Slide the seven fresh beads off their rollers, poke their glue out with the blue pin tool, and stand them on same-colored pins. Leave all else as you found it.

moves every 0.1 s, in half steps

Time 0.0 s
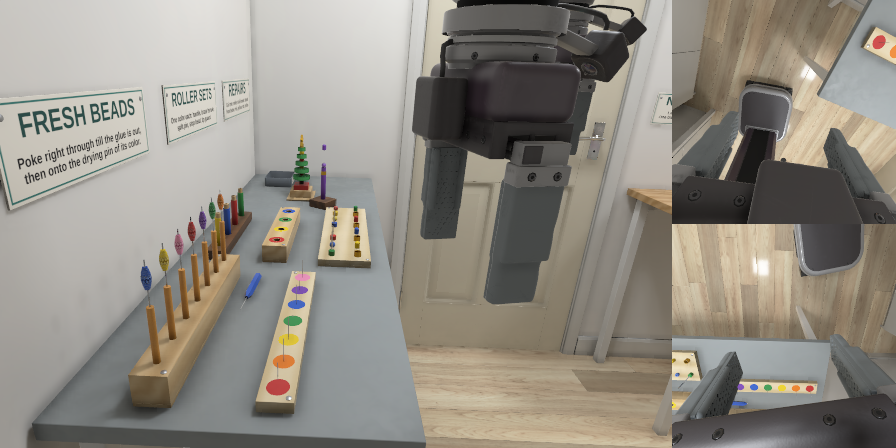C519 R567521393500600500519500402094e612415372 L525531320499600500481500598094e582441298

R504498498 L504498498
R504492498 L502492498
R502480498e500482500 L502478498e500482500
R502462498e500464500 L504462498e500464500
R504450498e502454500 L504450498e502452500
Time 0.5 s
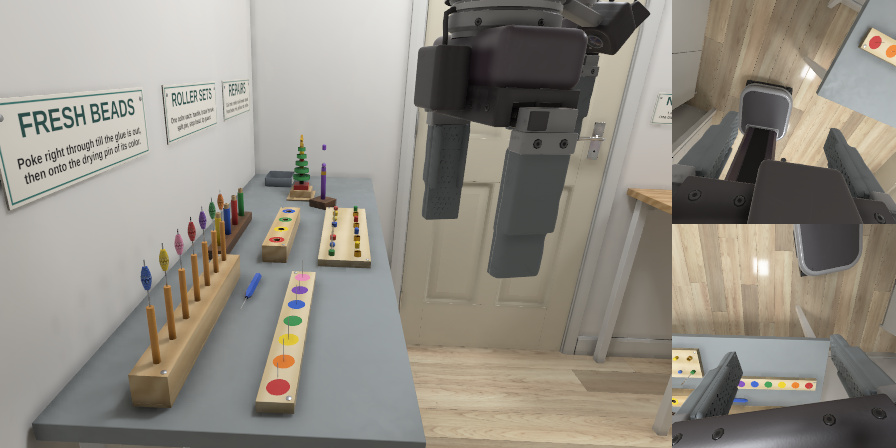C519 R566516393500600500519500402094e613411371 L525525320499600500481500598094e582437298

R504446498e506454497 L504446498e502454500
R504448500e504456498 L502448500e502456500
R502458500e498456502 L502458500e498458500
R502472498e489460505 L502472498e496464502
hold
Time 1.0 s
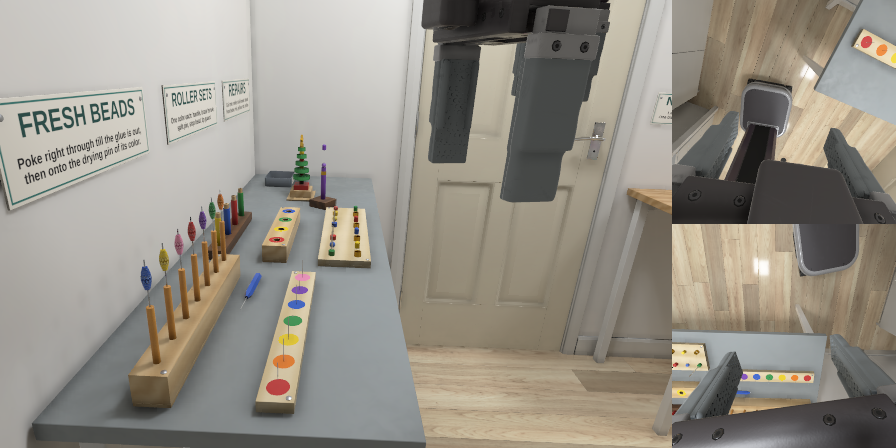C519 R567506393500600500519500402094e612400371 L525515320499600500481500598094e582426298

hold
hold
hold
hold
B500499500
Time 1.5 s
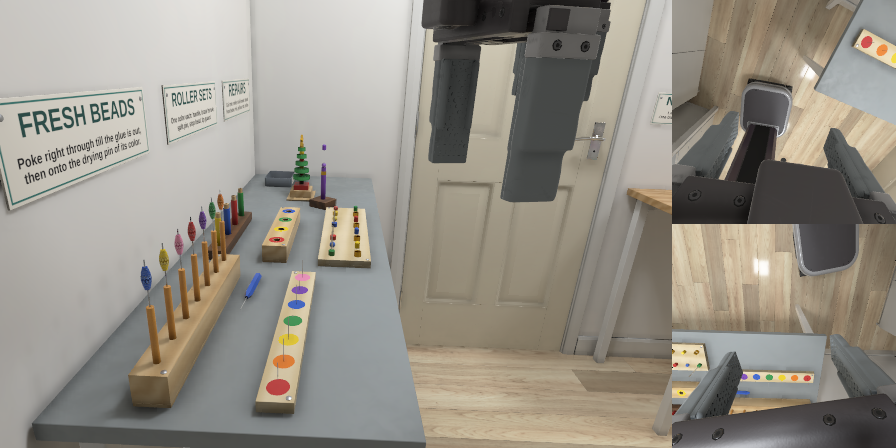C519 R567506393500600500519500402094e612399372 L525515320499600500481500598094e582425298

B502493499
B506484499
R500498504 B510473498
L497500508 B514463497
B517455496
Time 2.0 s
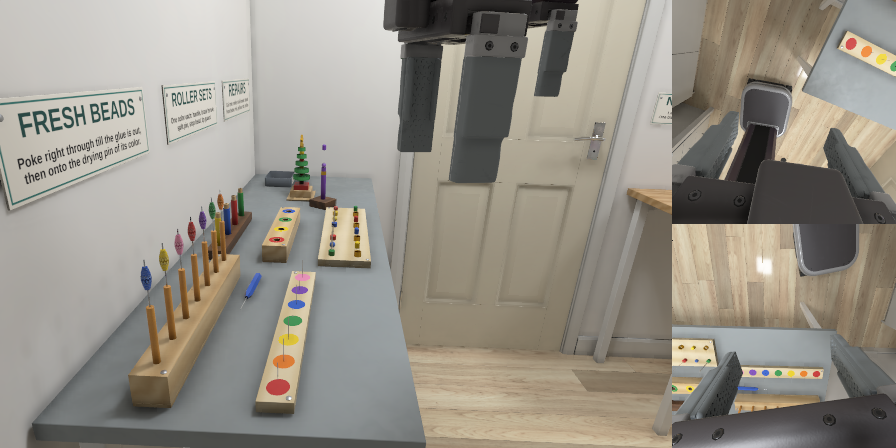C519 R561505404499600500518500402094e607399381 L518515332499600500481499598094e576425307

B520447495
B521442495
B523438494
B524436494
B524436494
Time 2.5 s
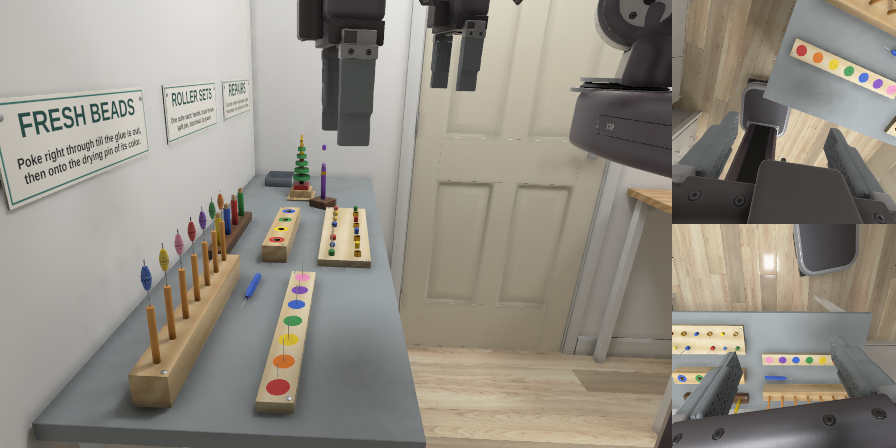C519 R544505435500600500516500401094e591399410 L500515364499600500483500599094e559425337

B523437495
B522440495
B520444495
B518451495
B515459496
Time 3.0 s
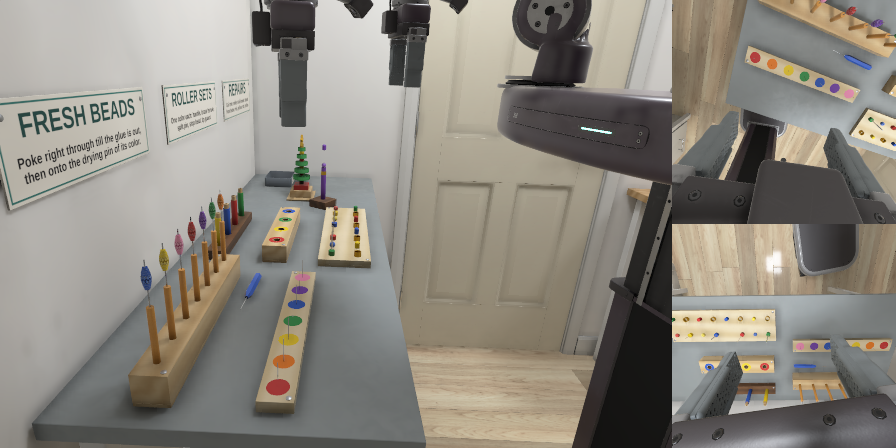C519 R530506465500600500514500401094e576399438 L485515394499600500485500599094e543425366

B512468497
B508479498
B504489499
hold
hold
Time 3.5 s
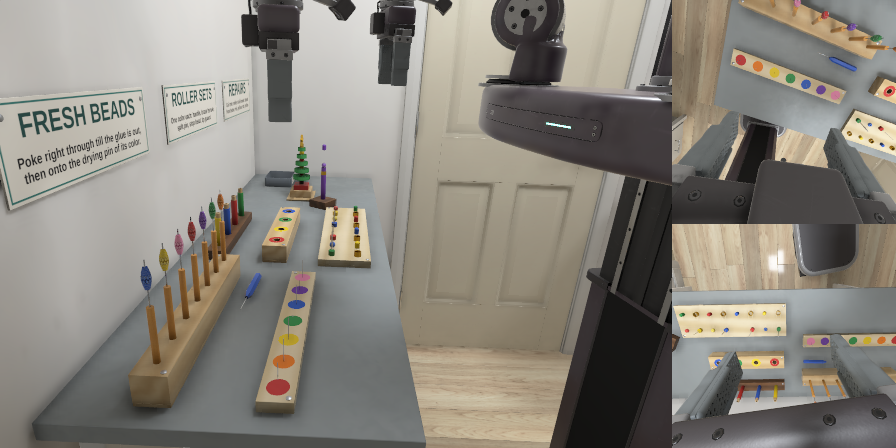C519 R527505472500600500514500401094e572399448 L481515401499600500486500599094e537425376

hold
hold
hold
hold
hold
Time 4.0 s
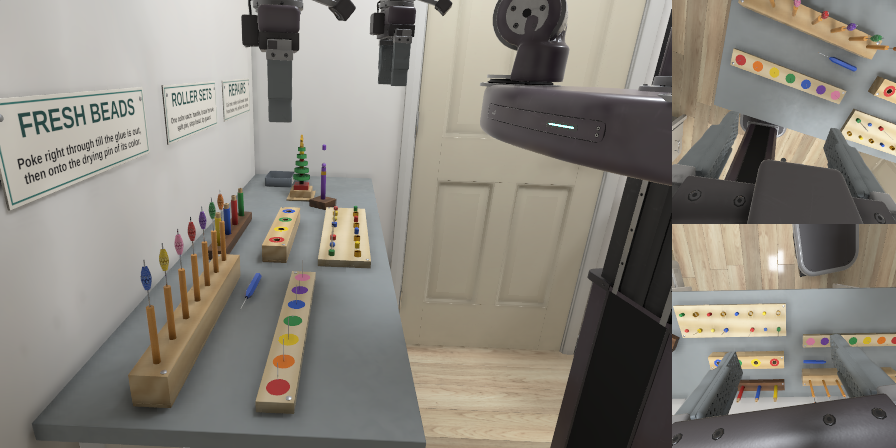C519 R526506472500600500514500401094e571399448 L481515401499600500486500599094e537425376

hold
R504498496500500500473
R495506494500506500500
R487518491500514500463
R474534485500522500500
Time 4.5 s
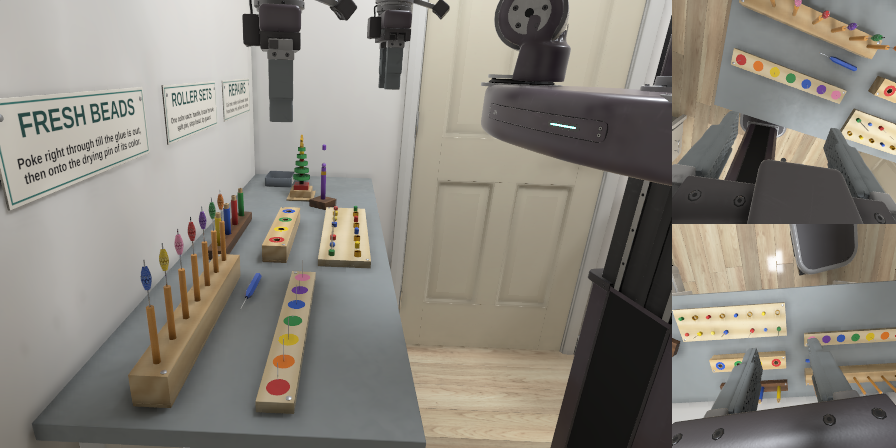C519 R524508471500600500507500400050e569400449 L481515401499600500486500599094e537425376

R467544477500530502483
R461550474500536502500
R461552472500538502492
R461554472500538502500
R461552472500538502500
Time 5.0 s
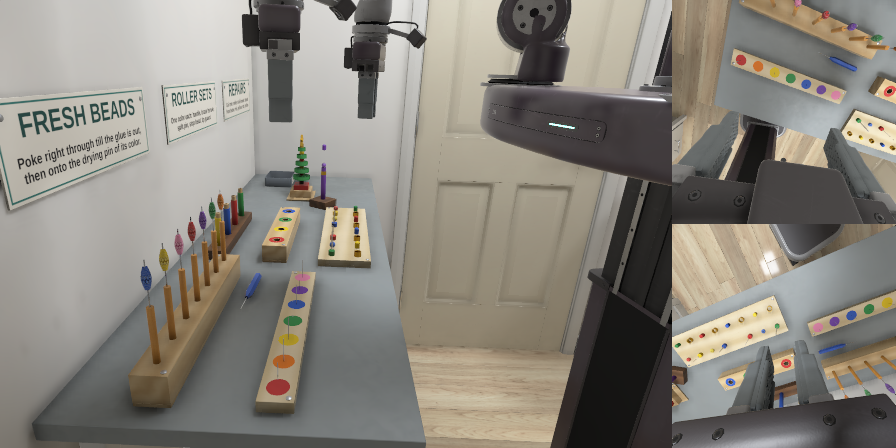C519 R514522464500600500475500403025e552405453 L481515401499600500486500599094e537425376

R459552474500538502500
R459552474498538502500
R459552474498538502500
R459554474500538502500
R457554473500538504500
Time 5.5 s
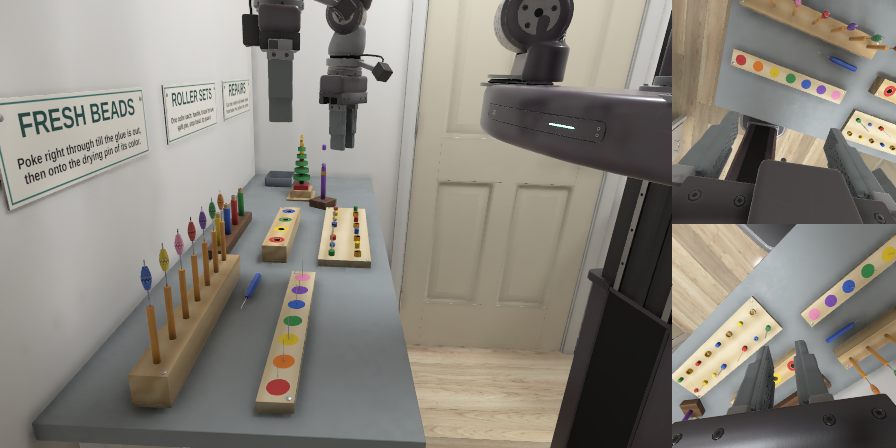C519 R502537458500600500443500418025e535416453 L481515401499600500486500599094e537425376

R457552473500538504500
R459552474500538502500
R459554474498538502500
R457556473498538502500
R453558471500538502500
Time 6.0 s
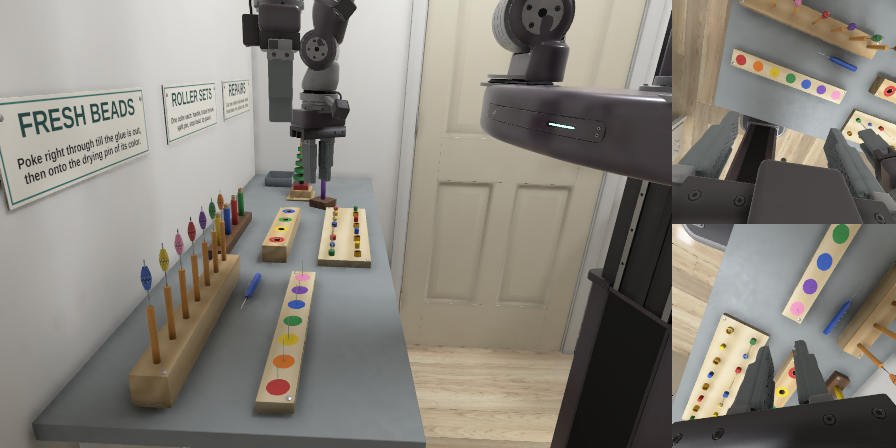C519 R491552451499600500419499442025e521429450 L481515401499600500486500599094e537425376

R448564467500538502500
R444568466498538504500
R444570466498538504500
R444572466500538502500
R444572466500538502500
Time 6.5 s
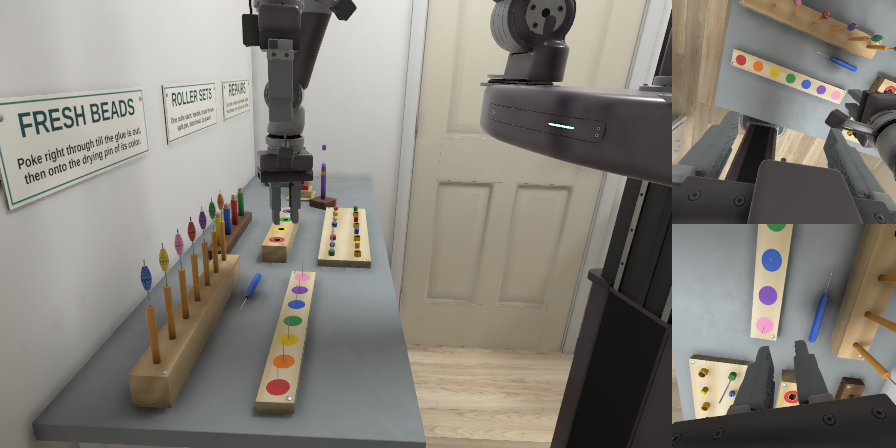C519 R476571442499600500404499473025e509448444 L481515401499600500486500599094e537425376

R442570466498536504500
R444570466498536504500
R446566470500536504500
R459550474500528502500
R472534483500518502500
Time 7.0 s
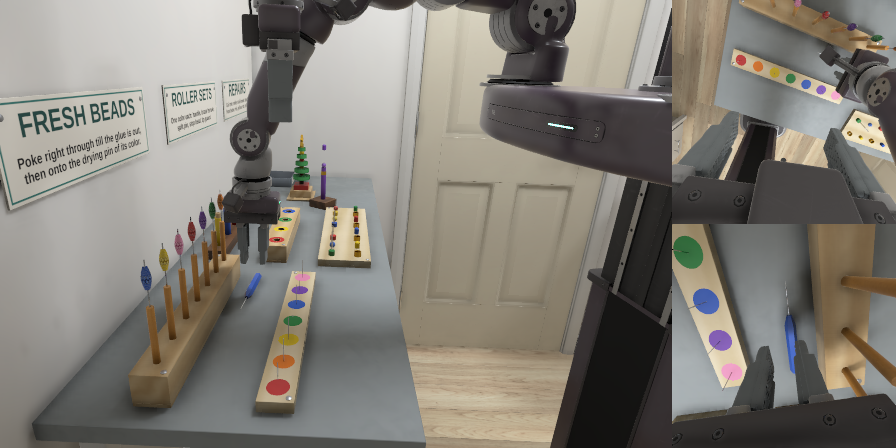C519 R463588435498600500400498501025e503470439 L481515401499600500486500599094e537425376

R487514491
R498502496498504502500
R502498498
R502498500500500502500
hold
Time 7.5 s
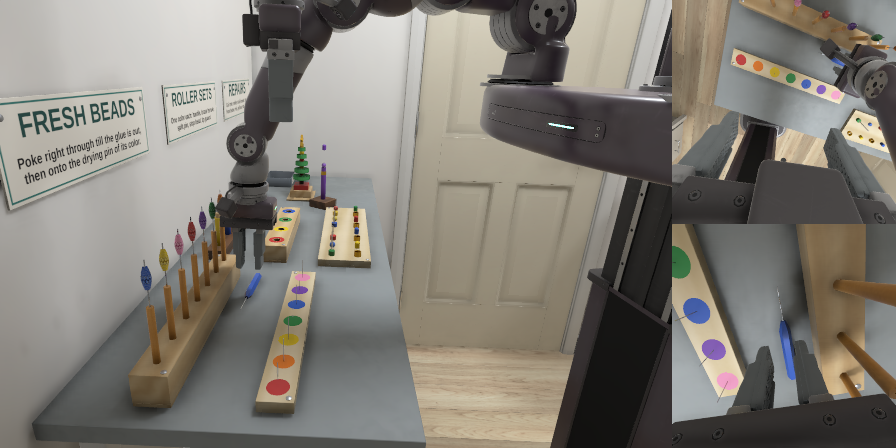C519 R462589434497600500400497504025e502473438 L481515401499600500486500599094e537425376

hold
hold
hold
R504496498
hold
R504496498
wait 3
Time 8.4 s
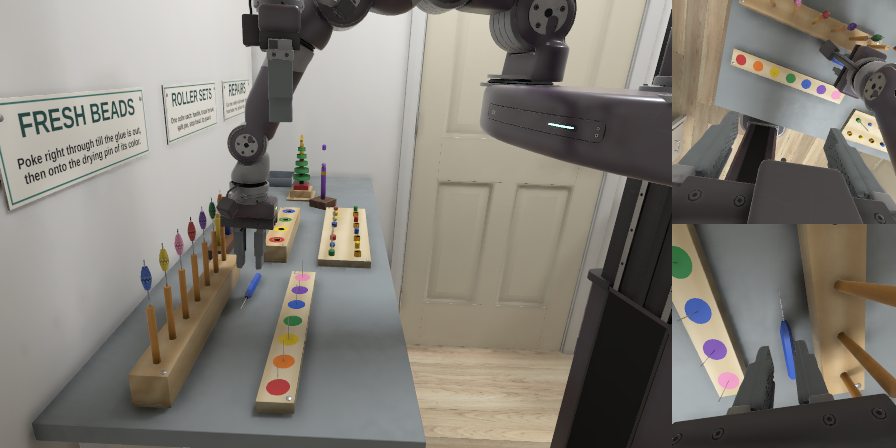C519 R462589434497600500400497504025e502473438 L481515401499600500486500599094e537425376

R500514498
R498532498500502500500
R498546498500504500500
R498552498
R500548498
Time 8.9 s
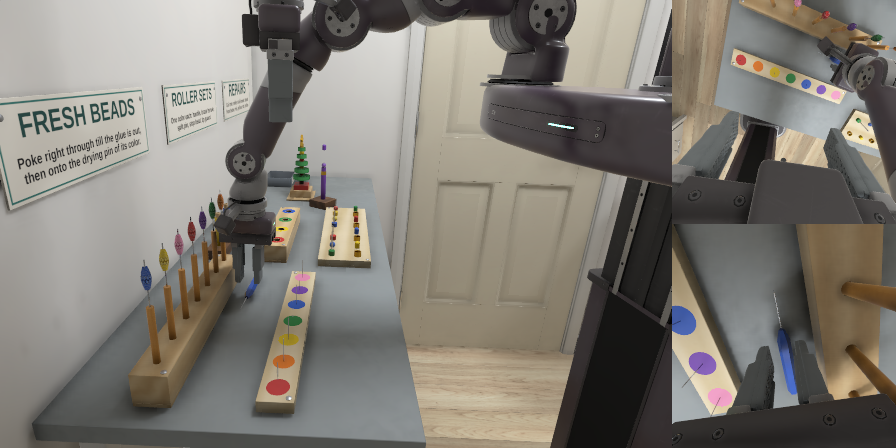C519 R461598434498600500400498506025e502482438 L481515401499600500486500599094e537425376

R500536498
R502524498
R502516498
hold
R502500500
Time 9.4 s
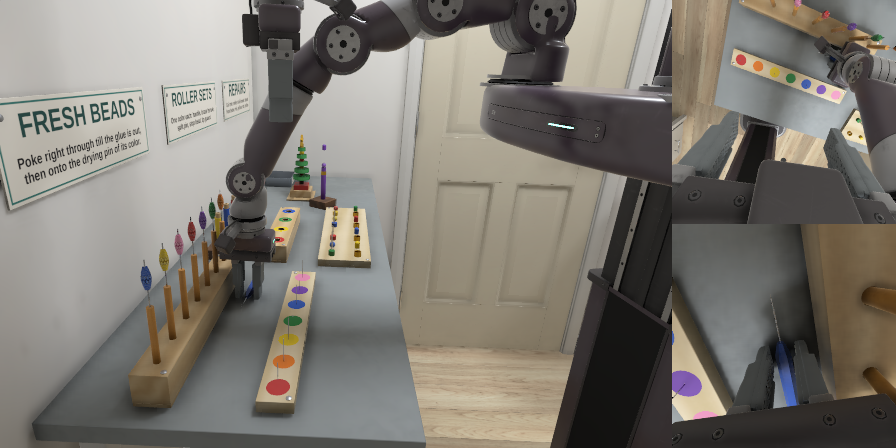C519 R461605434497600500400497506025e503490438 L481515401499600500486500599094e537425376

hold
hold
hold
R502498498500502500475
hold
hold
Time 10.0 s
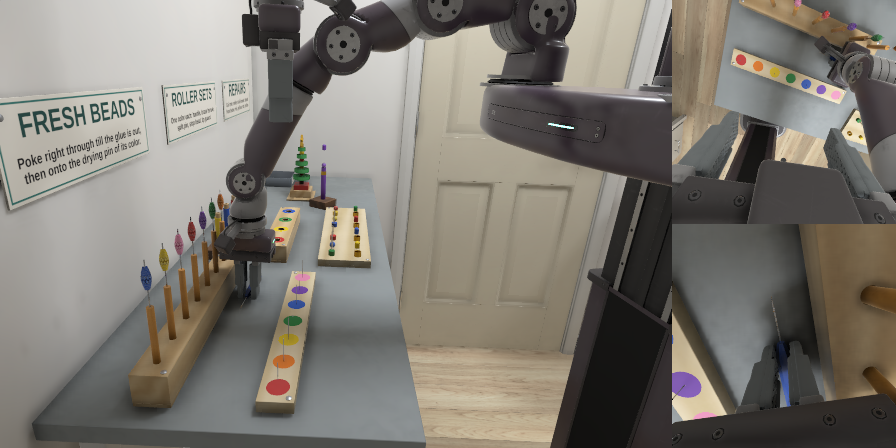C519 R461605434497600500400497507015e503490438 L481515401499600500486500599094e537425376

hold
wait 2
R502488500
R502476500
R504454500
R506434497
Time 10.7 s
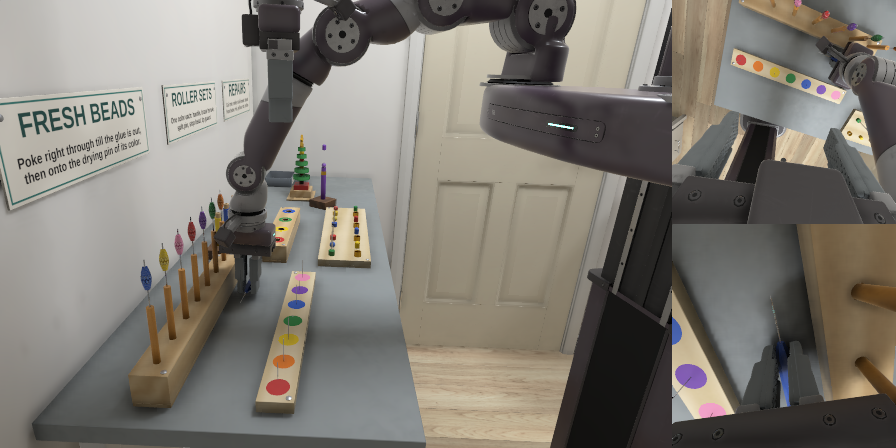C519 R461600434497600500400497507015e502485438 L481515401499600500486500599094e537425376

R506412497
R508400499
R508396499
R508396499
R508396499
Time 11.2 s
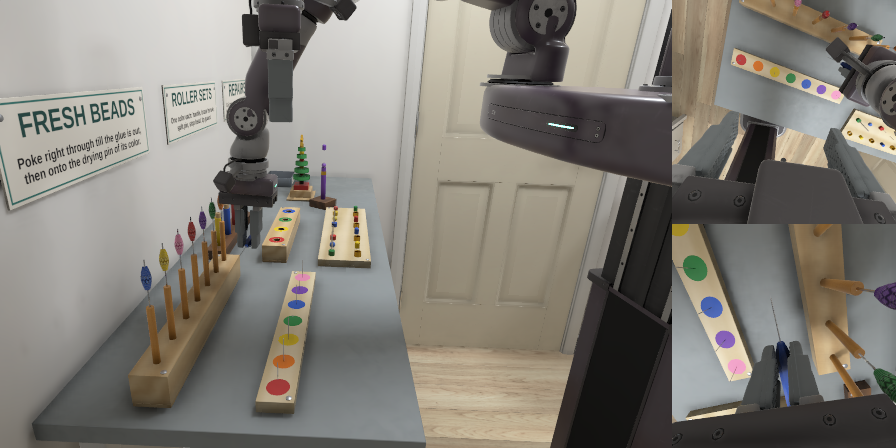C519 R462575434496600500400496507015e504460438 L481515401499600500486500599094e537425376

R508396499
R510400499
R518404500
R538416502502500496500
R559432504
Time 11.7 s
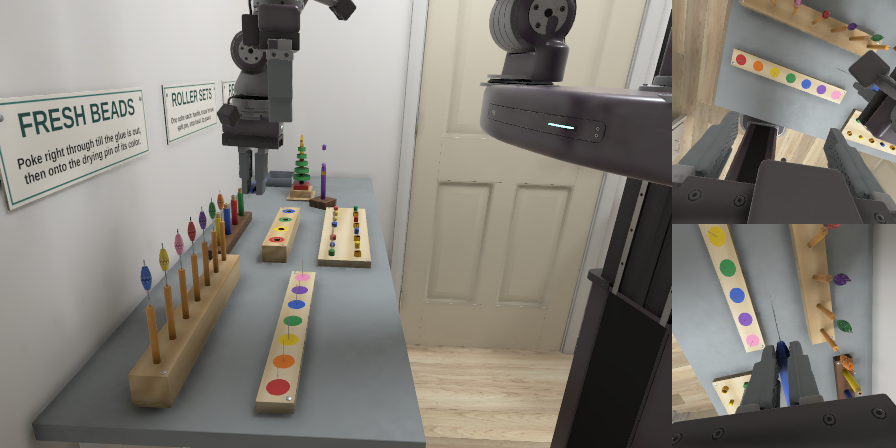C519 R466551434497600500400497507015e512439439 L481515401499600500486500599094e537425376

R561452503500500496500
R551468503500500496500
R528484501
hold
hold
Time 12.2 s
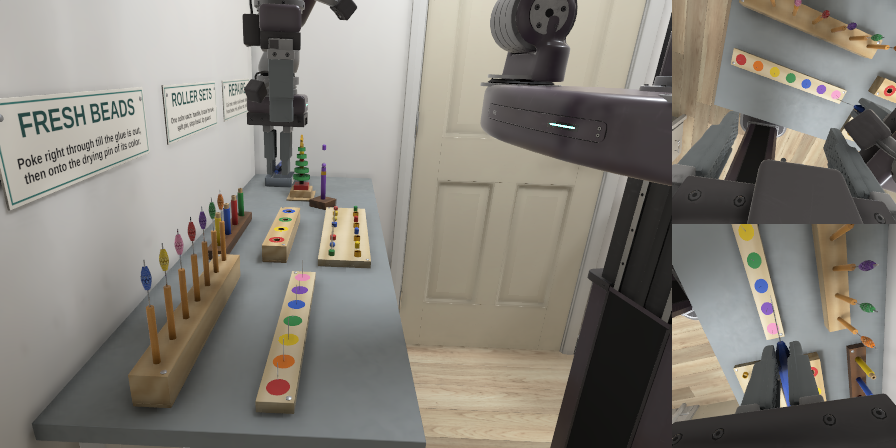C519 R476544435499600500400499507015e518430439 L481515401499600500486500599094e537425376

hold
B501499499
B507494489
B516485471
B525476455
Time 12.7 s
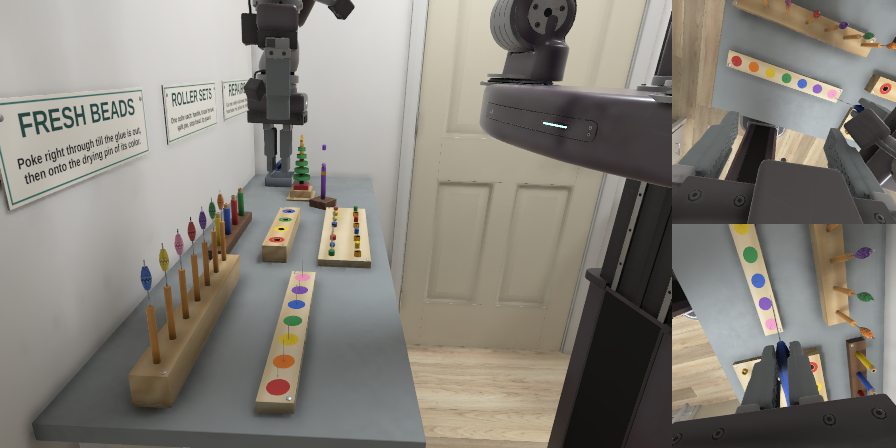C519 R475543441499600501401499511015e517431444 L479514406499600501489499599094e533425381

L491504511 B529472449
R495504511498500498500 B527474453
B519483467
hold
hold
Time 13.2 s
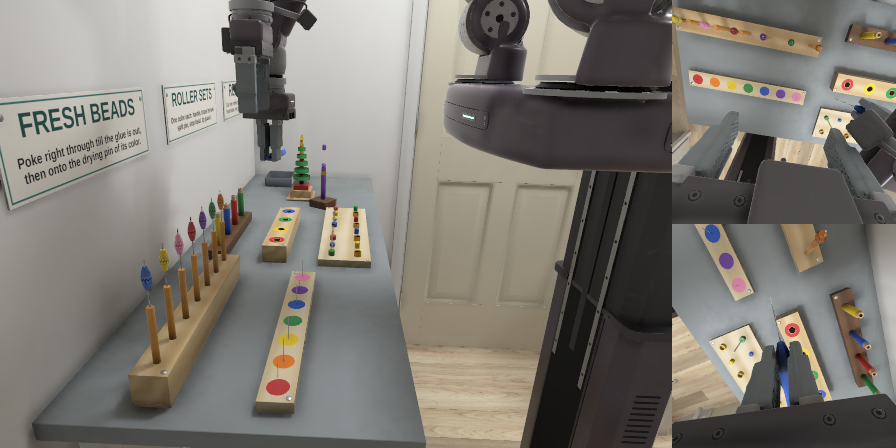C519 R467545470500600499403501524015e512430465 L466516436500600499503501600094e519424399

hold
hold
hold
hold
hold
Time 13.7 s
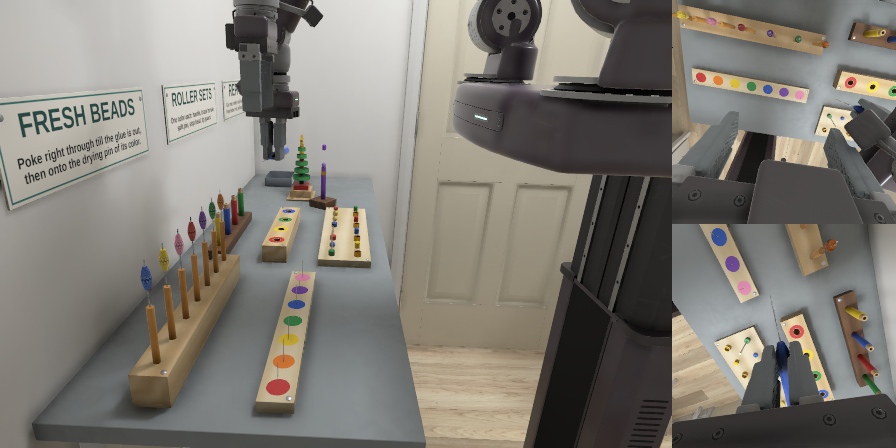C519 R469544468500600500403500524015e511431464 L468515433499600500503500600094e519425399

R504496498
hold
hold
R500500500500488502500 L500502500502502502460
R496506504501474506500 L494508505502504504460
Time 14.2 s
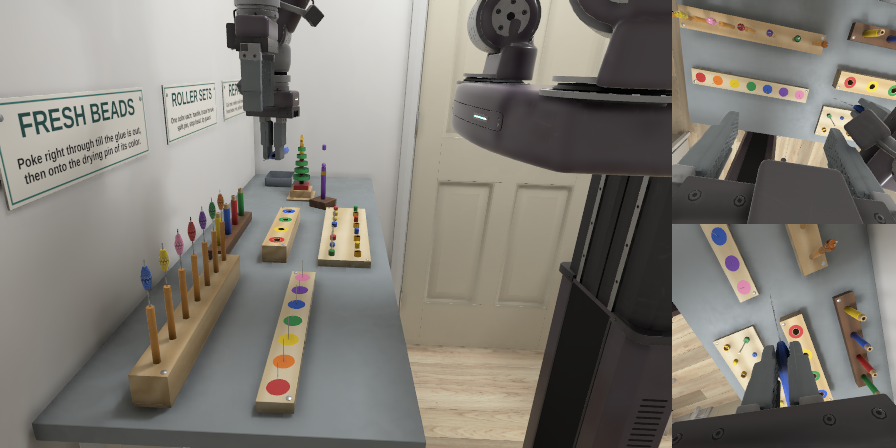C519 R469544467499600500402499520015e511431464 L468515433499600501503499600083e519425399

R495510509503454510500 L492514505505504508460
R497512508505438511500 L494516505507506511471
R497514508507430513500 L494518505507508513500
R497514508509428513500 L495518507507508513500
R495516511511428513500 L493520507507508513500
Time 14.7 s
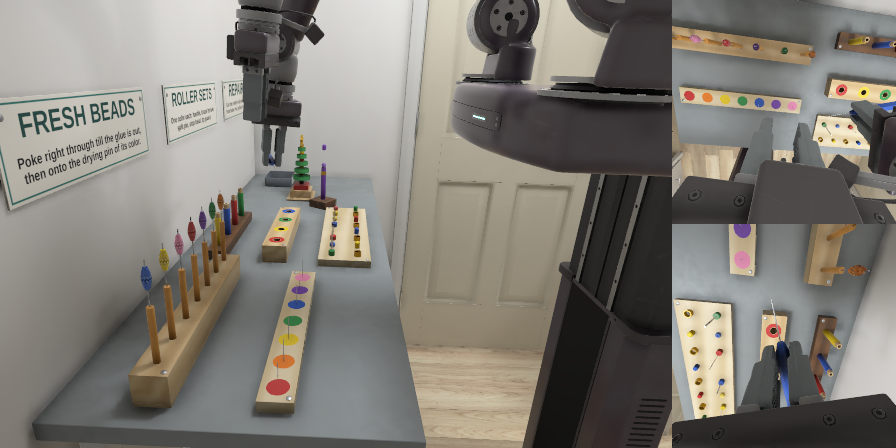C519 R467548470489599502406490467015e512432465 L466520435490599506509495599025e520425399

R495516511511428513500 L491520507507508513500
R495516511513428513500 L491522507507510513500
R495514513517428512500 L492522505507510513500
R497516512519428512500 L492520505507508513500
R497516510521428512500 L492520505507508513500
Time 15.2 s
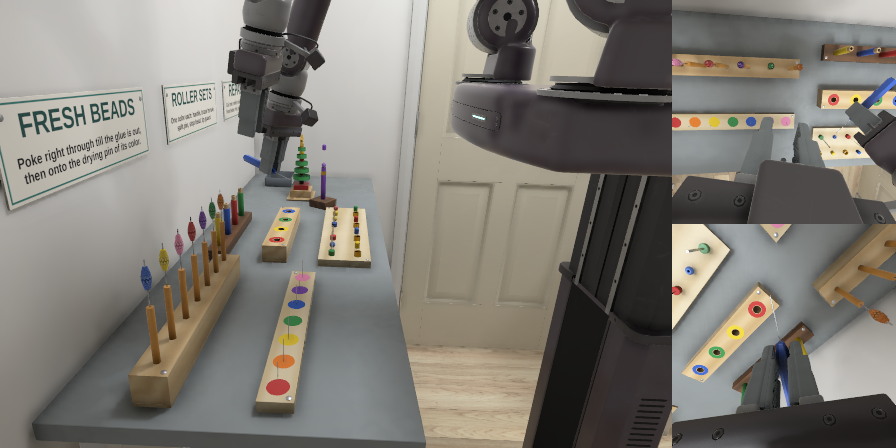C519 R465553474476597504448490415015e511434467 L463526437479597514518490598025e519426399

R497516510523430512500e487512509 L493520507507508513500e498506502
R497516512523434512500e487512509 L492520505507508513500
R496516515527434511500e489516509 L492522505507508513500
R496516517529432511500 L492524505505508513500
R500518514531432509500 L492522505506506515500
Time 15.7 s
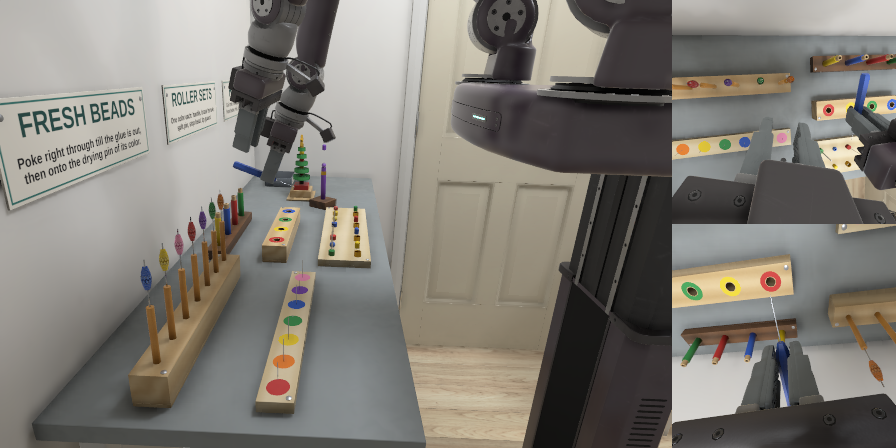C519 R464558478463593506508510401015e509438470 L460532439469593521527487595025e518428400

R500518514533434508500 L494522505506506515500
R500518514535434508500 L494524505506508515500
R499518512537434508500 L494524505505508513500
R496518504535436510500 L494522505505508513500
R493516495533434510500 L496522504505506513500
